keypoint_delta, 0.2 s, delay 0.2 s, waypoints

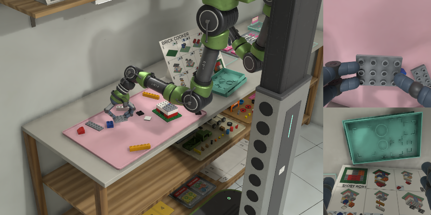R 352 1037 2296, 0 100 0, -61 0 -79, 126, tips 0 -75 146, 12 74 147, -12 74 147. L -183 1189 1810, -2 100 0, -95 -2 -32, 44, tips 0 31 129, 12 -31 131, -12 -30 131. Base. Camera 2034, 1 53 85, 100 -1 0

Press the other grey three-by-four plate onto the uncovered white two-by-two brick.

R501500500498501501499500501i500500500m500500500 L613486589518501497484501500t500493498i500507498m500506498 B500500500
